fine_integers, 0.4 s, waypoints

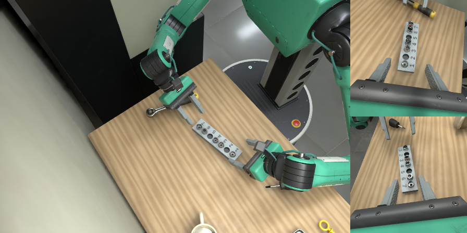R 495 143 888, -22 73 -65, 96 29 0, 44. L 432 317 873, 22 -68 -70, -95 -30 0, 76. Camera 700 494 1761, -15 -39 -91, -87 48 -6
49496,14269,88840,-14064,-19040,-6464,4405,43201,31728,87319,20458,-14964,8712,7600

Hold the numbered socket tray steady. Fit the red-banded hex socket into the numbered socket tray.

49448,14332,88491,-14053,-19145,-6361,4405,43226,31536,86677,20392,-14989,8684,7600
